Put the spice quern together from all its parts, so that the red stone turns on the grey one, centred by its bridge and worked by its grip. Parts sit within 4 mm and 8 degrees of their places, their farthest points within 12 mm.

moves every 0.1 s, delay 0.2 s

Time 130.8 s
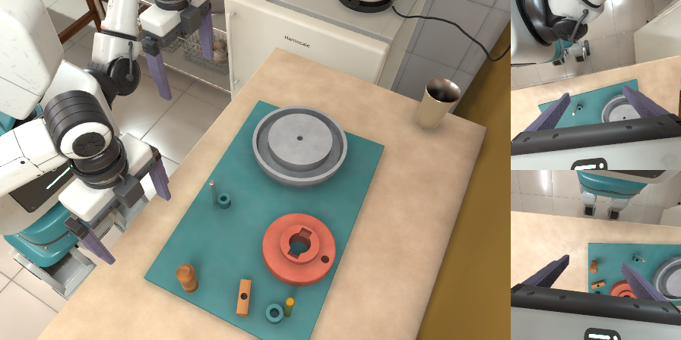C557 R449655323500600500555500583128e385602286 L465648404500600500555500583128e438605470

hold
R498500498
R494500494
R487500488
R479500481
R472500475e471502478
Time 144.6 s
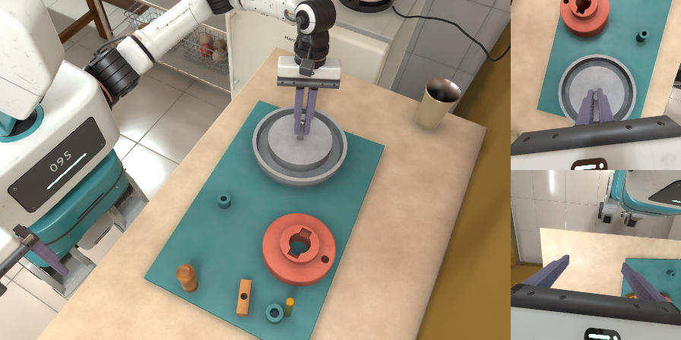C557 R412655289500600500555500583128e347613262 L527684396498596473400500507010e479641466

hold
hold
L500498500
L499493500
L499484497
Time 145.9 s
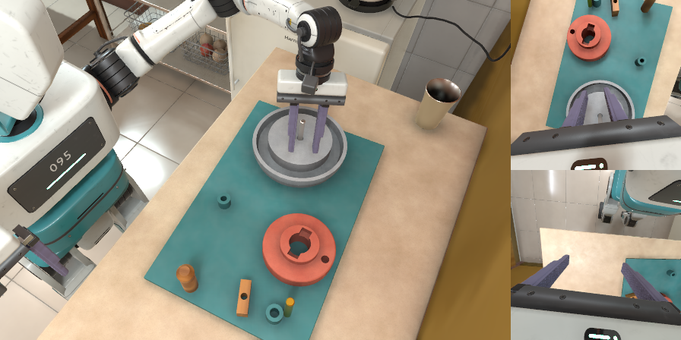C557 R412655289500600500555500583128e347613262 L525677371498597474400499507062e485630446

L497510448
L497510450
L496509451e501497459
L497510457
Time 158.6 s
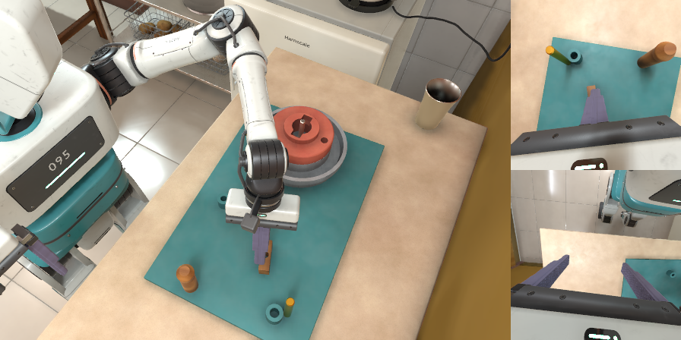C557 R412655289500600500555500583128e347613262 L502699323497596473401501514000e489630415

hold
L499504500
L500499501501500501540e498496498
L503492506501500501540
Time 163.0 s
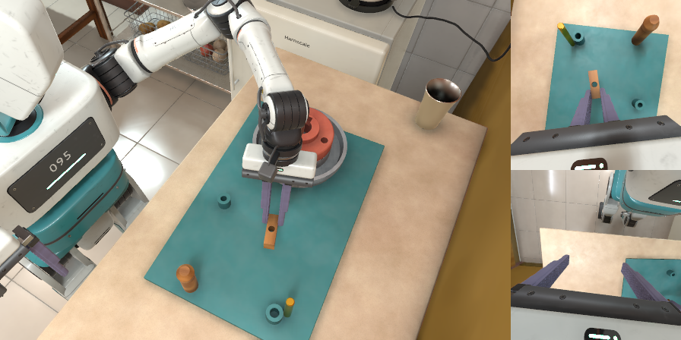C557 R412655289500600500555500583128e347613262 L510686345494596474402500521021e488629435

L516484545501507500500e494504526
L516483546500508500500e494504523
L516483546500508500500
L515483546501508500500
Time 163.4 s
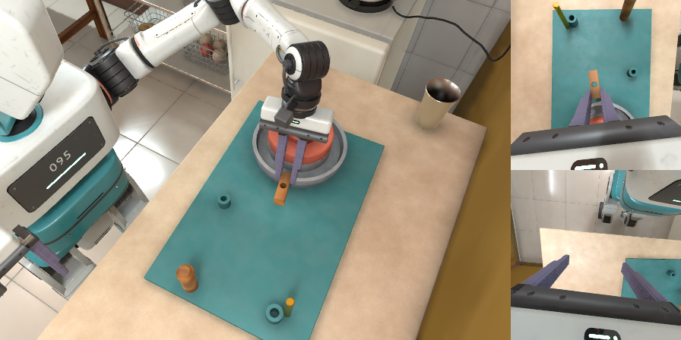C557 R412655289500600500555500583128e347613262 L517678366491596475405500533021e485631447

L515483546501507500500
L516484545501507499500
L515486542501507499500
L512491535501506500500
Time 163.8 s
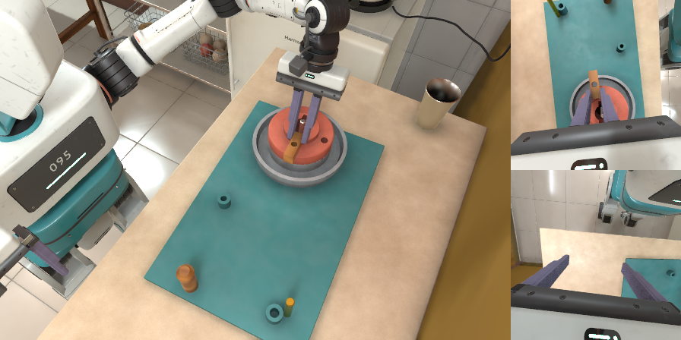C557 R412655289500600500555500583128e347613262 L524671387488596476410500543021e483633454

L509497526501504500500
L506503514501502500500
L502506504
L500505500
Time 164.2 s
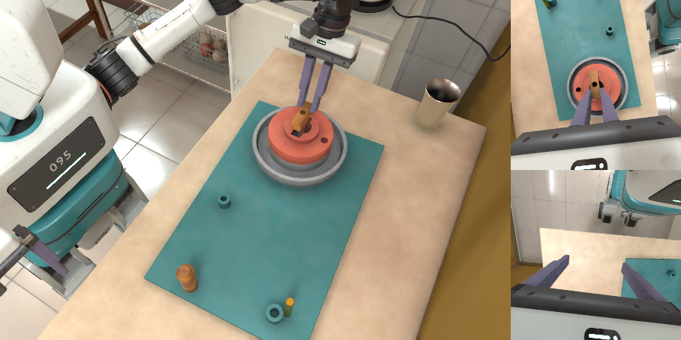C557 R412655289500600500555500583128e347613262 L529667401487596477414500551021e483634456

hold
hold
hold
L501503500498501501500e498499502
L501505501497501501500
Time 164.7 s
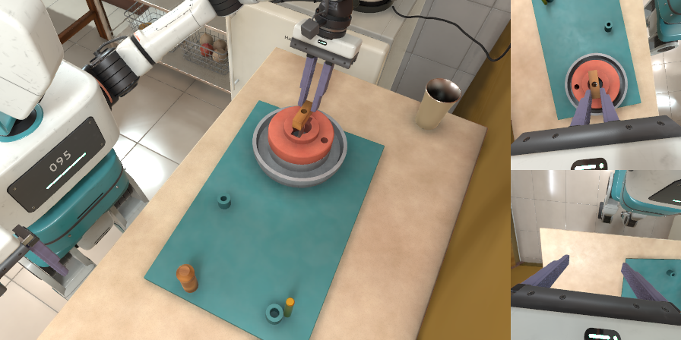C557 R412655289500600500555500583128e347613262 L529669401486597478414500551021e483635457

L501507501498500501500
L500510500
L500510499
L500508499
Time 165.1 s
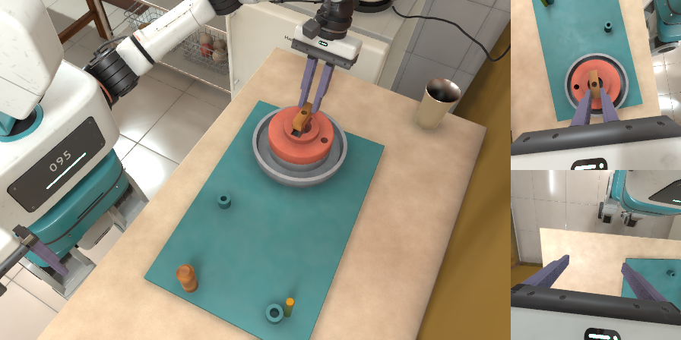C557 R412655289500600500555500583128e347613262 L530672402485596475414500551021e482636458

L500504499
hold
L500500500
hold
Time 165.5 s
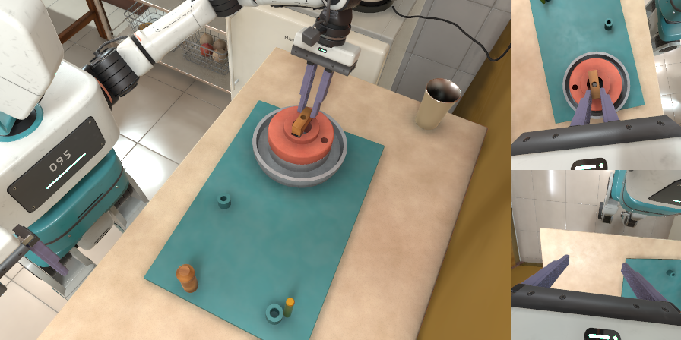C557 R412655289500600500555500583128e347613262 L530675401485596475414500552021e482637459

hold
L500502499
L500505499500500501500
L500508500
L500511500501499501500
L500516500502499500500
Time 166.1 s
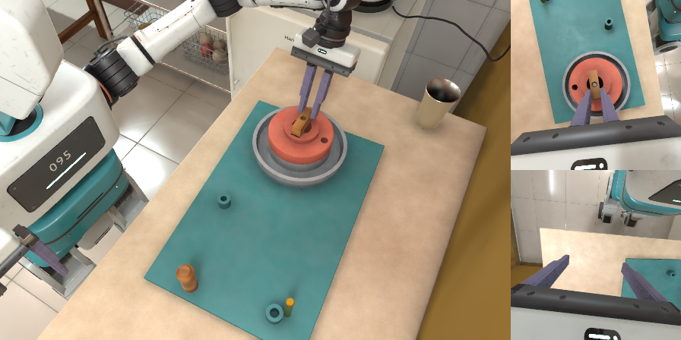C557 R412655289500600500555500583128e347613262 L530675401484596475414499551021e483637459

L500518500503500500500
L500515501
L501512501502500500500
hold
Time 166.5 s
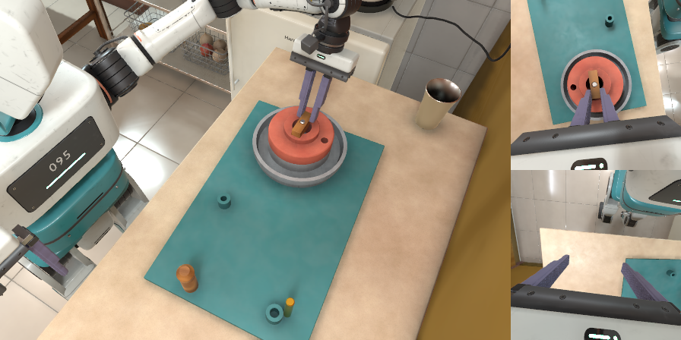C557 R412655289500600500555500583128e347613262 L530679401485596477414499551021e483638460

hold
L500507501500500501500
L500503500499500500500
L500500500
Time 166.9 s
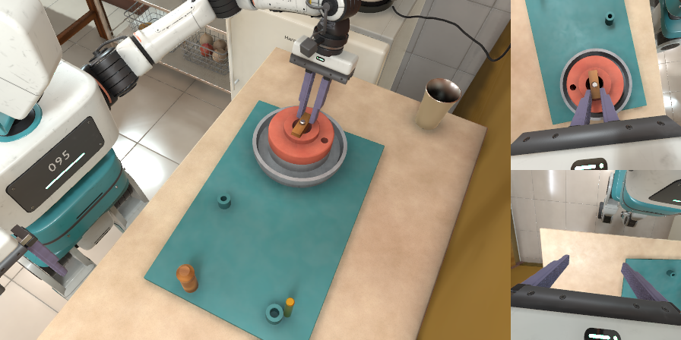C557 R412656289500600500555500583128e347613262 L529679401486596478414499551021e483638459

L500498500
hold
hold
L500498500500500500519
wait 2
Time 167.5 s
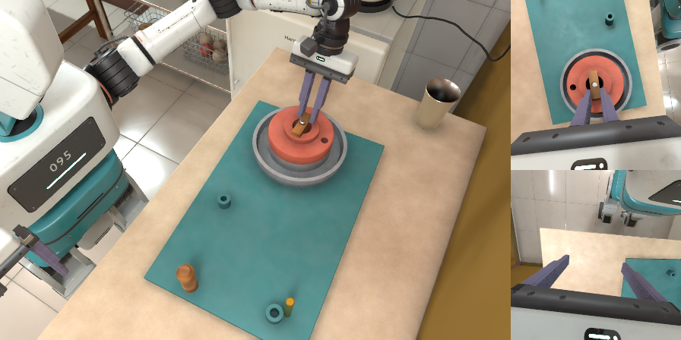C557 R412655289500600500555500583128e347613262 L530679401486596478414499551021e483638460

hold
hold
hold
L500498500
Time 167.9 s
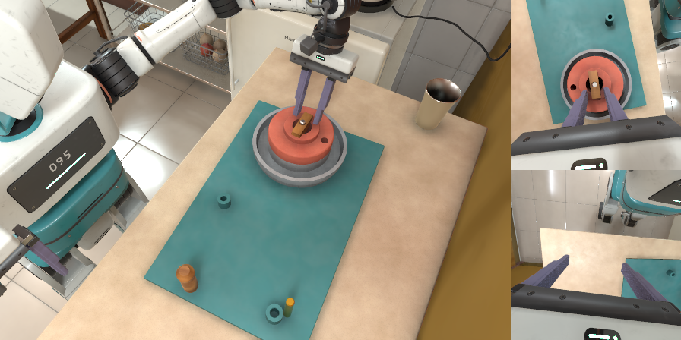C557 R412655289500600500555500583128e347613262 L529678401486596478414499551040e483638459

L499493500
L499485494499499500500
L498478485499497500500
L496481471498495501503
L494492457497492501500e503489484
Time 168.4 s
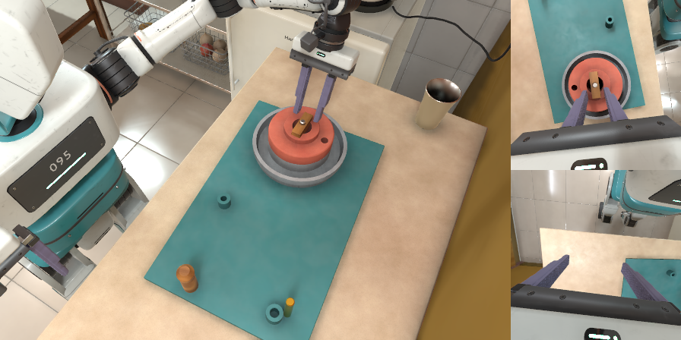C557 R412655289500600500555500583128e347613262 L529675400486596477414500550040e483637458

L493500449497490500500
L492501447496489500500
L493502446496489501500
L493502446496489501500
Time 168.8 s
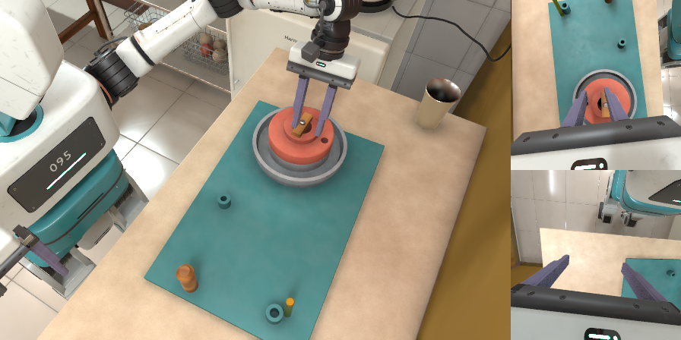C557 R412655289500600500555500583128e347613262 L526670380489595471408501538043e485632449

L493502446495489500500e503492479
L493502447495490500500
L493501448495490500500
L494502447496489501500
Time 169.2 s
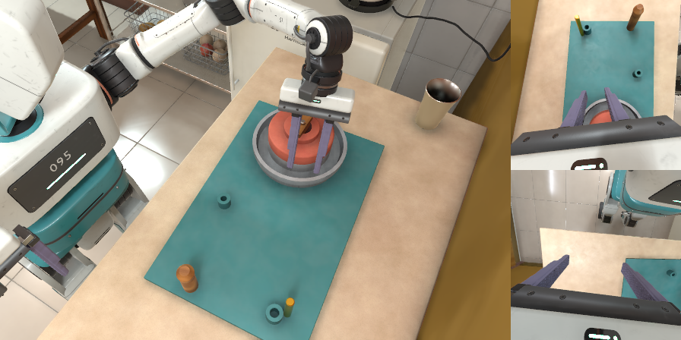C557 R412655289500600500555500583128e347613262 L524671359493593465403501524043e486629441

L493501447496489501500
L493501447496489500500
L494501447495490500500e497492467
L493502447495490500500e496494466
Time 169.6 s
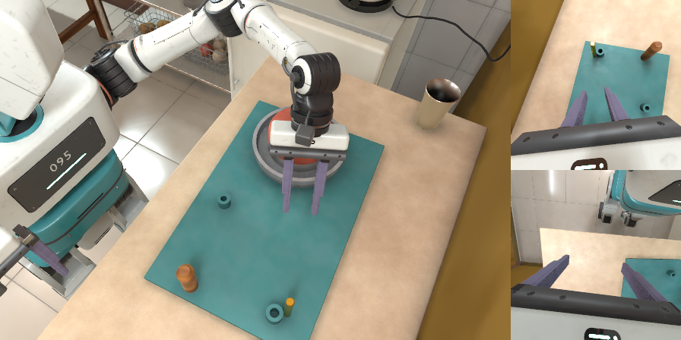C557 R412655289500600500555500583128e347613262 L520672335497591459400501508043e488627428

L494502448496489500500e495497464
L494502450496489500500e493498462
L495503456496491500500
L496506467497494500500
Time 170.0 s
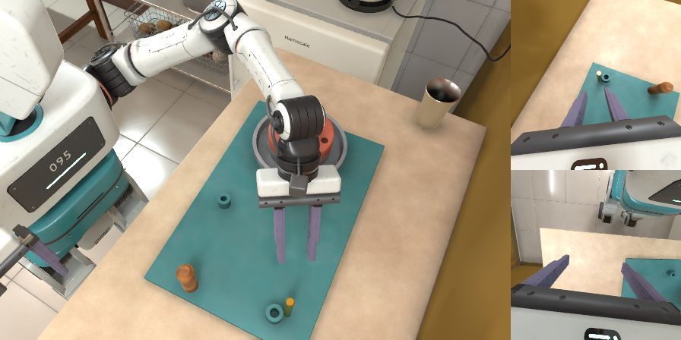C557 R412655289500600500555500583128e347613262 L517673311504589454400500491043e486624411

L498508479498496500500
L500509491
L501506498
L501502501
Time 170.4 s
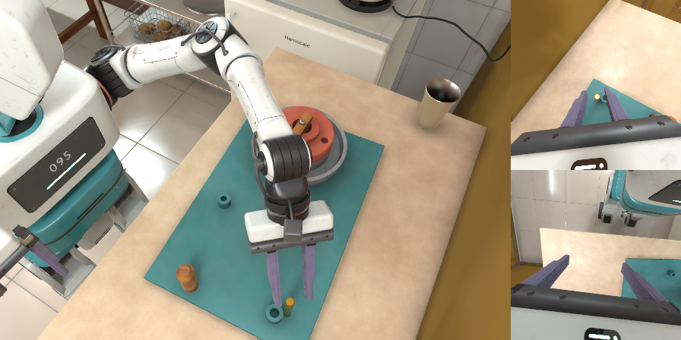C557 R412655289500600500555500583128e347613262 L515675296509587451402499481043e483625399

hold
hold
L500504500
L500510500
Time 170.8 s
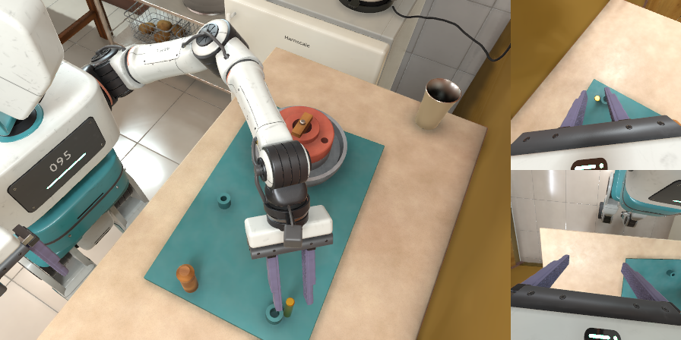C557 R412655289500600500555500583128e347613262 L515677295509587451402499481043e484626399

L500519500500500499500
L499524500
L500524500
L501519500
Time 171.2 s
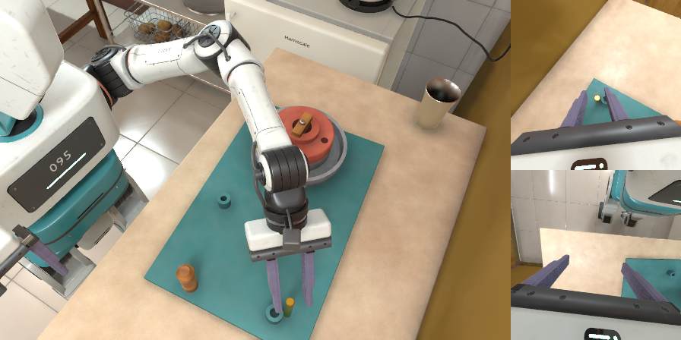C557 R412655289500600500555500583128e347613262 L515683295510586451402500481043e485628400

L500513500
L499508500
L500504500
L500501500
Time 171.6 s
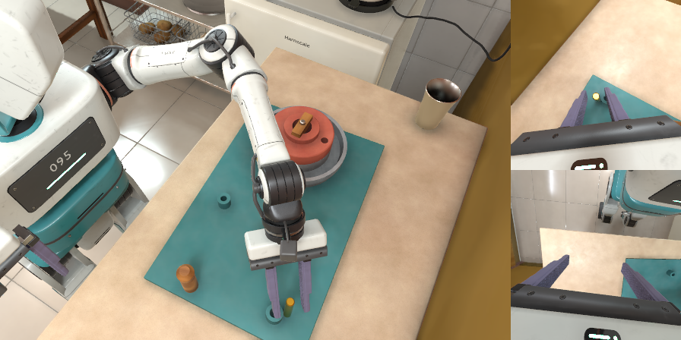C557 R412655289500600500555500583128e347613262 L515690295510586451402500481043e487631401

hold
L500499500500500500460
L500499500500499500460
L500500500500500500460
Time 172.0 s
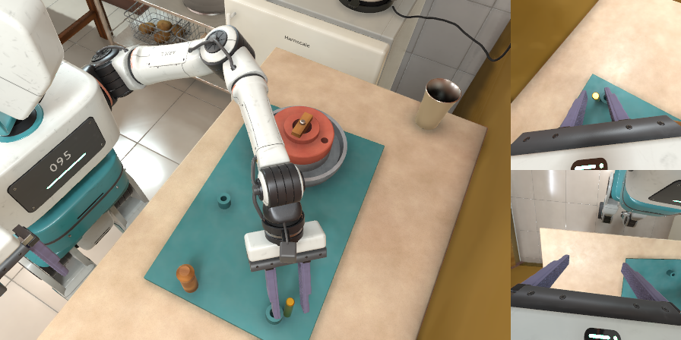C557 R412655289500600500555500583128e347613262 L515691295510586451402500481043e487631401

hold
L500500500500500500472
hold
L500499500
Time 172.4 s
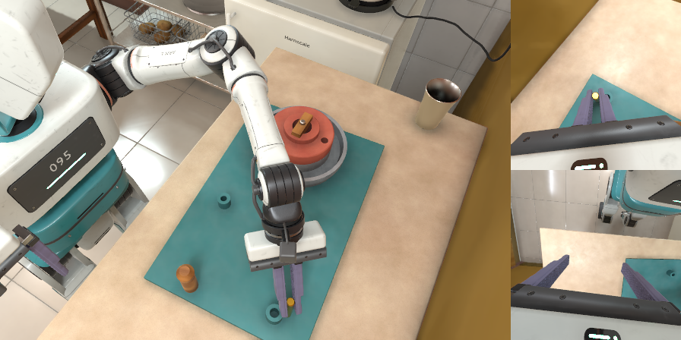C557 R412655289500600500555500583128e347613262 L515691295510586451402500480015e487631401

L500495500
L500488500
L499477500
L500468503
L504467517
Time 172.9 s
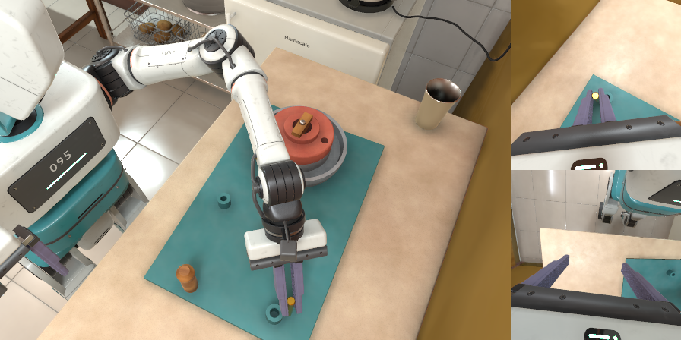C557 R412655289500600500555500583128e347613262 L515689295510586451402500481015e486630401

L509471532e500486528
L512481543e503490539
L513490548e504496544
L513494549
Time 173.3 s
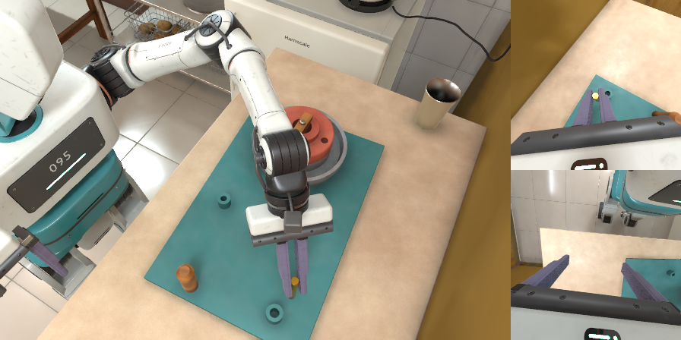C557 R412655289500600500555500583128e347613262 L517675303510586451402501480015e485624407

L513494549
L513494549
L513494550500500500500
L513494550
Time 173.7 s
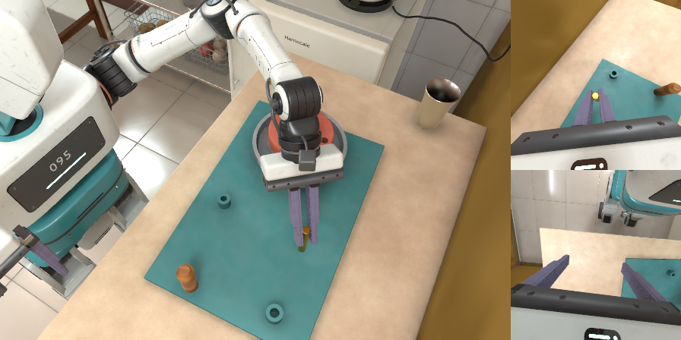C557 R412655289500600500555500583128e347613262 L524671327510586450402500480015e487625431

L513494549e494507534
L513493549e493506531
L513493549e493509530
L513494550e493510527
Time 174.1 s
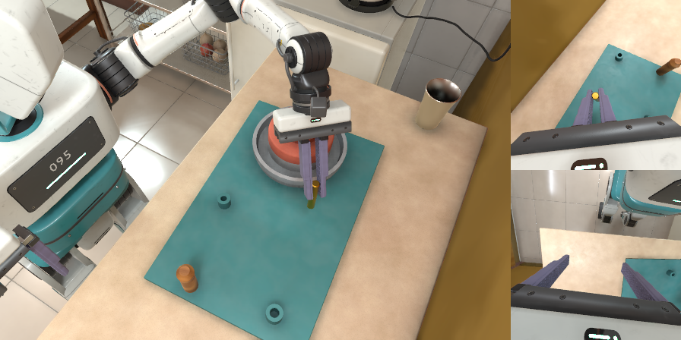C557 R412656289500600500555500583128e347613262 L529669347510586450402501480015e485628444

L513494549e492510525
L513494548e493509521
L512495545e493509518
L510499536e494508514
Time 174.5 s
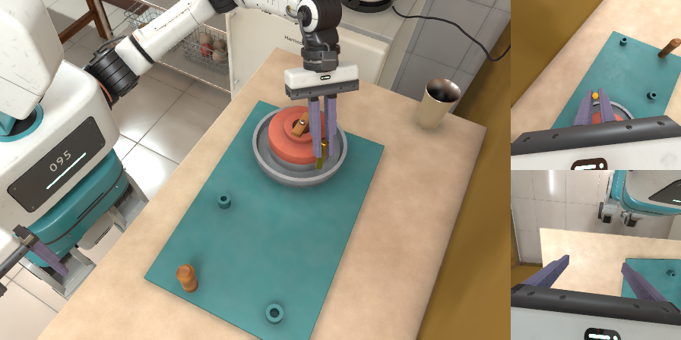C557 R412655289500600500555500583128e347613262 L536665372510586450402500480015e481633459

L507504526
L504506514
L501506504
L500504500
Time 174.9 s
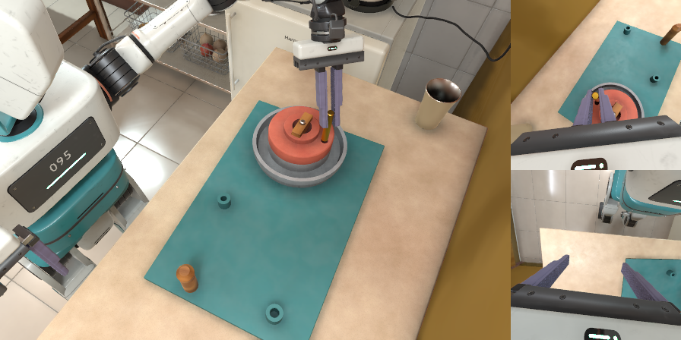C557 R412655289500600500555500583128e347613262 L539665385510586450402500480015e479636464

hold
L500500500
hold
L500500500
L500503500
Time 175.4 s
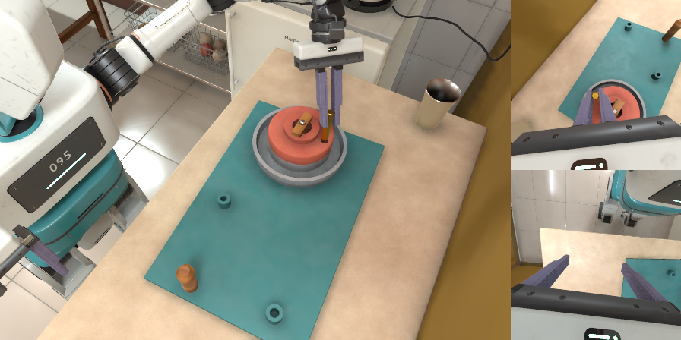C557 R412655289500600500555500583128e347613262 L540667387510586450402500480015e479637464

L501507500500500501500
L501510500
L501511500501500501500
L500512501
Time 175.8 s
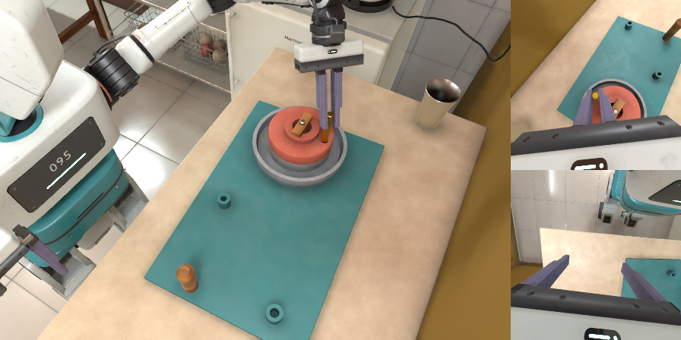C557 R412655289500600500555500583128e347613262 L540670387509586450402499480015e479638465

L500516502501500501500
L500519502
L500519501
L500516501502500501500
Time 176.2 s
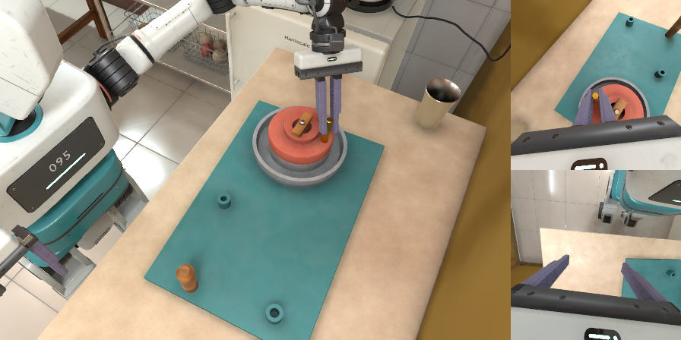C557 R412655289500600500555500583128e347613262 L540675387509587451402499480015e479641466

L500517502
L501518502
hold
hold
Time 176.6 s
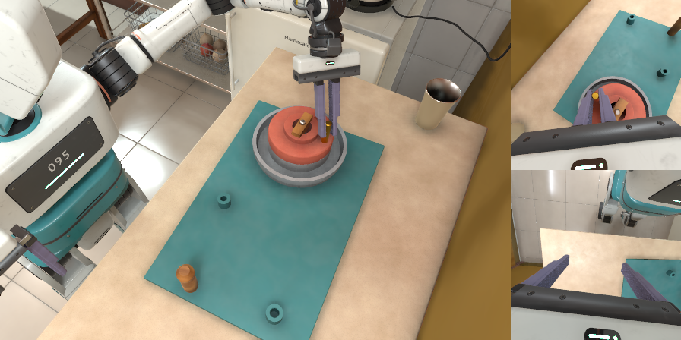C557 R412655289500600500555500583128e347613262 L540676387510586451402500480015e479641466

L501511501501500502500
L500505501500500501500
L500501500500500500500
L500499499
L500498499
hold
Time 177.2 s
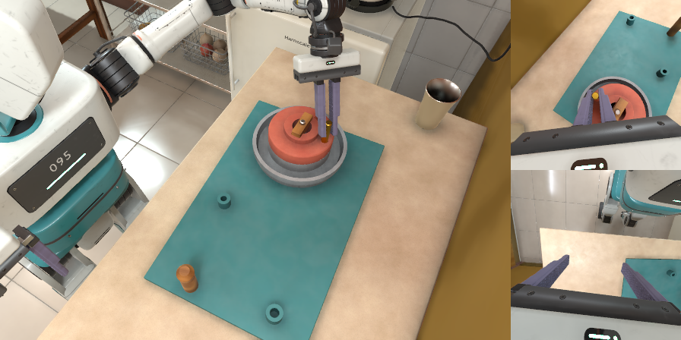C557 R412656289500600500555500583128e347613262 L540676387510586450402500480015e479642466

hold
L500498500499500500519
hold
hold
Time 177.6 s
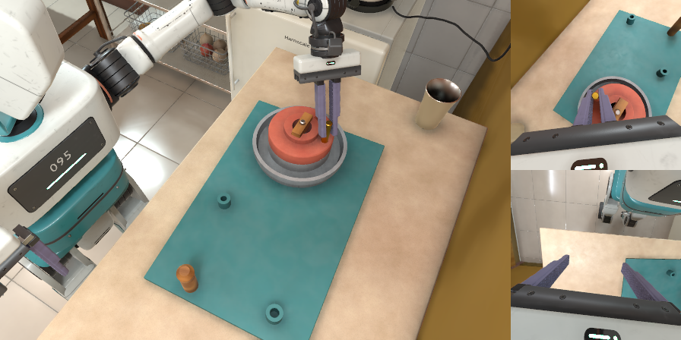C557 R412655289500600500555500583128e347613262 L540676387510586451402500480015e479641466

hold
hold
hold
L500499500
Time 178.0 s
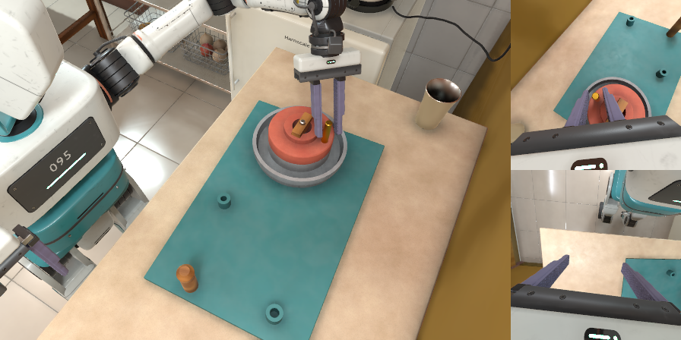C557 R412655289500600500555500583128e347613262 L540675386510586450402500480034e479641466

L499493500
L499483500
L499473499e500485492
L492470491500500500527
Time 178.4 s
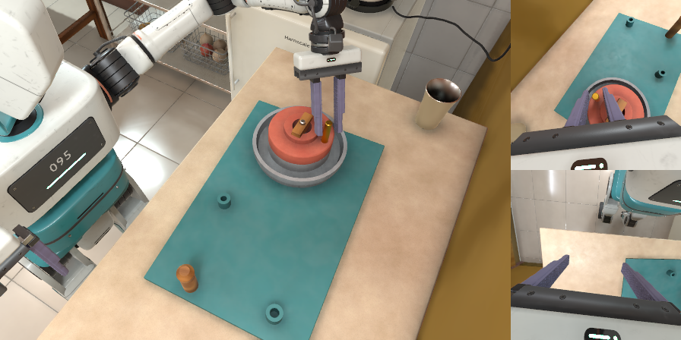C557 R412655289500600500555500583128e347613262 L540673387510586450402499480034e479641466

L480475479
L471486470
L467498465
L465505463e499492496
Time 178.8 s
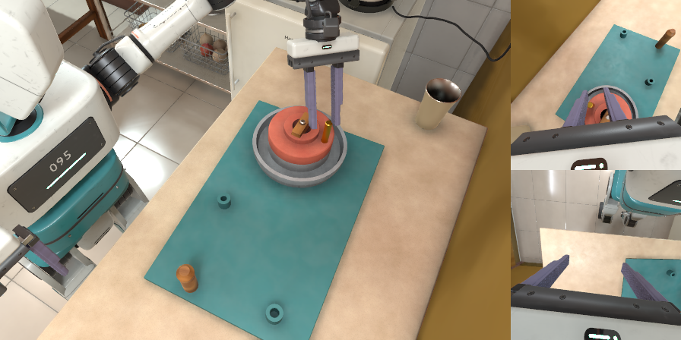C557 R412655289500600500555500583128e347613262 L534661380510586450402500480049e479635463

L465507463
L464506463
L464507463
L465507463
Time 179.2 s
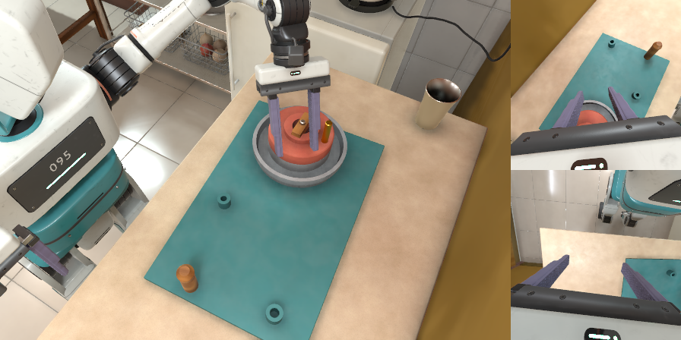C557 R412655289500600500555500583128e347613262 L518663364510586450402500480061e479631461

L465507463e501484481
L465507463
L465506464
L465506463
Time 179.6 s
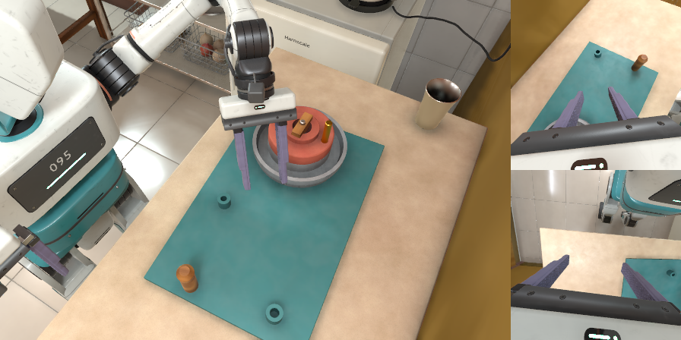C557 R412655289500600500555500583128e347613262 L500667345510586450402500480061e480624451

L465506463e498481469
L465506463500500500500
L465506464
L465507464
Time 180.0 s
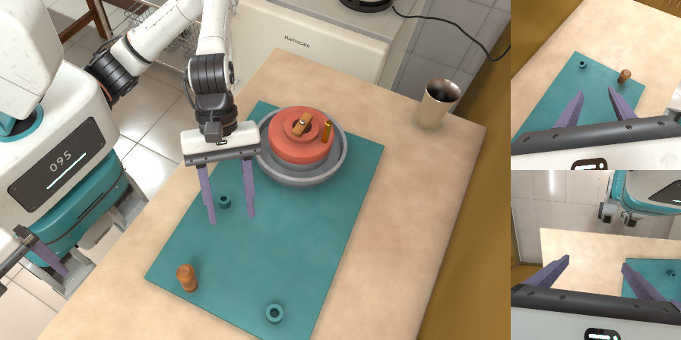C557 R412655289500600500555500583128e347613262 L487669331510586451402500480061e480618441

L466506465
L471507470e491488467
L479510477e492492475
L488510486e496497485
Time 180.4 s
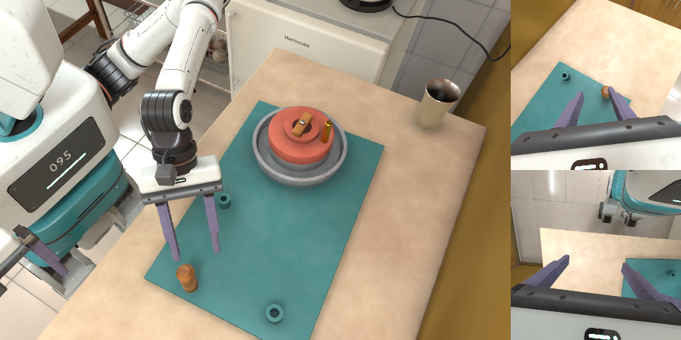C557 R412655289500600500555500583128e347613262 L470673313510587451402500480061e476609421

L495509495e500500494
L499506499e501501499
L500503500e501501500
hold
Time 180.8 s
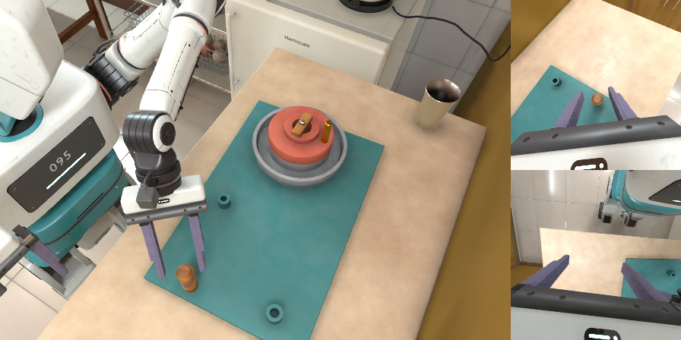C557 R412655289500600500555500583128e347613262 L466677310510586451402500480061e475608416

hold
hold
L500504501
L500510501
L500517500
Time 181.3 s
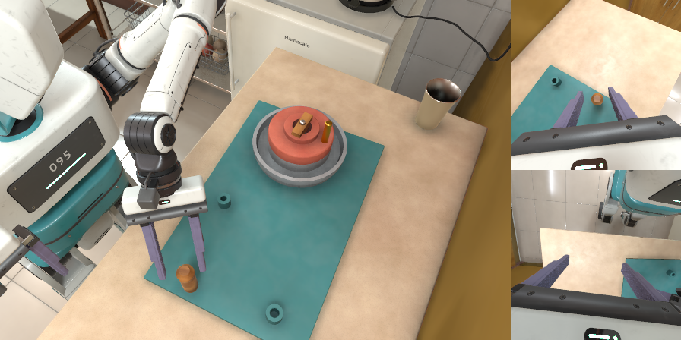C557 R412655289500600500555500583128e347613262 L466677310510586450402500480061e475609416

L500523500501501500500
L500523501
L500518500
L500512500
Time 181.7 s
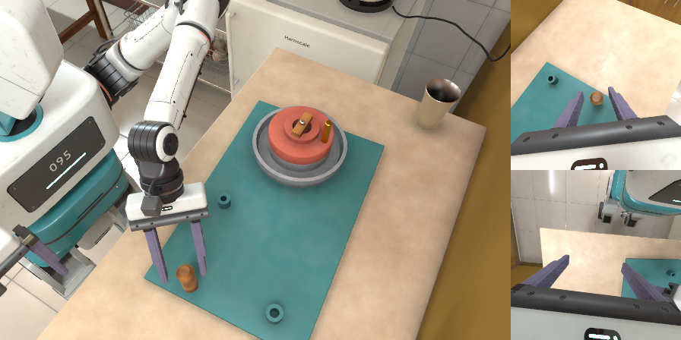C557 R412655289500600500555500583128e347613262 L466686310509587451402500481061e477611414

L500507500
L500504500
hold
hold
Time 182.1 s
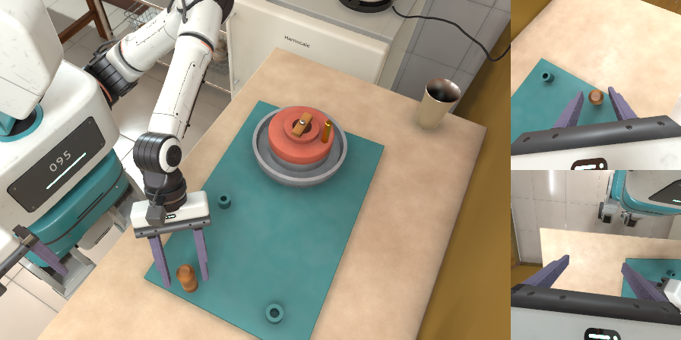C557 R412655289500600500555500583128e347613262 L466690310509587451402500481061e477612413

L500500500500500500460
L500500500500500500460
L500500500500500500460
hold
L500499500500500500460
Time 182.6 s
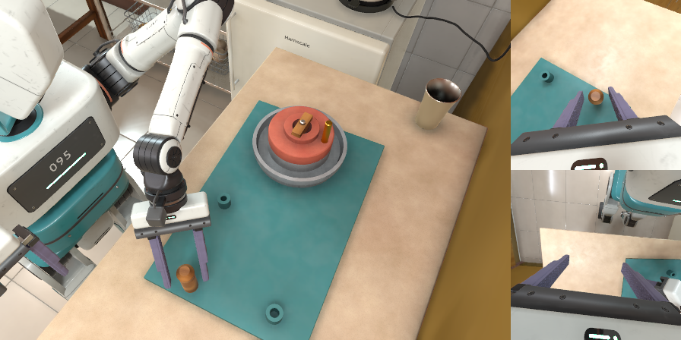C557 R412655289500600500555500583128e347613262 L466691310509587451402500481046e477612413

L500499500500500500490
L500499500500500500490
L500495500500500500490
L501489501e497496505
L504479505e497496511
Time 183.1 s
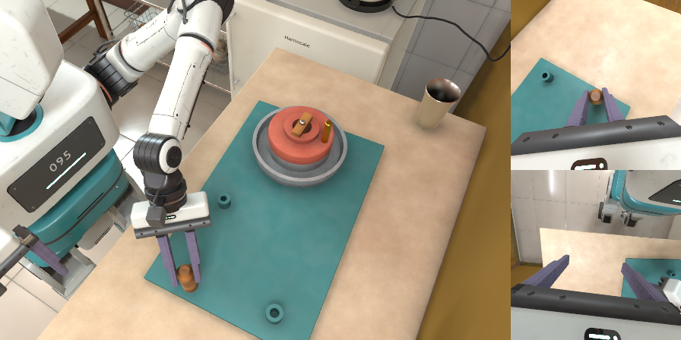C557 R412655289500600500555500583128e347613262 L466690310509587451402500481032e477611414

L510472510e500498518
L520474520e505503528
L529480530e507509537
L533483534e507512540
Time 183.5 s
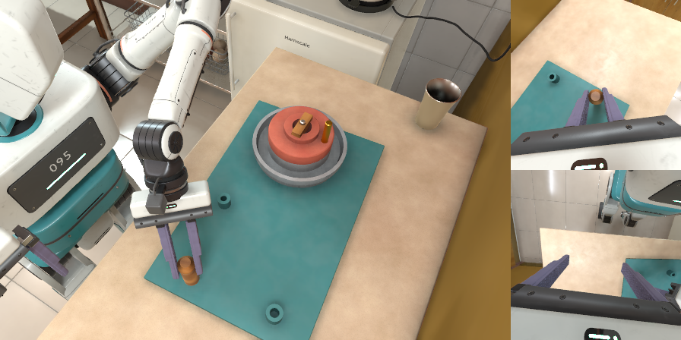C557 R412655289500600500555500583128e347613262 L470680313509587451402500481032e477611422

L534485535e505513537
L534485535e503514535
L534485535e502514532
L534484535e500514529
